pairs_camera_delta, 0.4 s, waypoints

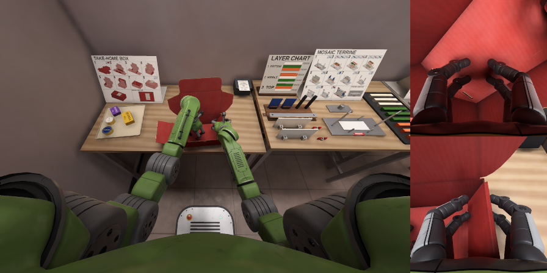R 93 -85 850, -4 -35 94, 100 -4 3, 35, tips 19 -25 147, 18 26 147, -18 26 147, -18 -24 146. L -60 -13 846, 4 53 85, 80 49 -35, 30, tips 19 23 146, 18 -23 146, -18 -22 145, -18 23 146. Base. Head 0 57. Camera 723, 0 -54 -84

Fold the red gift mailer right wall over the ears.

R: position x=+1 y=+0 z=+1 rotation rx=-0.1 ry=-0.3 rz=-0.4 grip=-5 thumb thumb_x=+0 thumb_y=+5 thumb_z=+0 index index_x=+0 index_y=-1 index_z=+0 middle middle_x=+0 middle_y=-1 middle_z=-1 ring ring_x=+0 ring_y=-1 ring_z=+0 | L: position x=+1 y=+5 z=+5 rotation rx=-0.2 ry=+0.2 rz=-0.2 grip=+1 thumb thumb_x=+0 thumb_y=-1 thumb_z=+0 index index_x=+0 index_y=+0 index_z=+0 middle middle_x=+0 middle_y=-1 middle_z=+2 ring ring_x=+0 ring_y=+0 ring_z=+0 | base forward=+0 left=+0 turn_left=+0.0
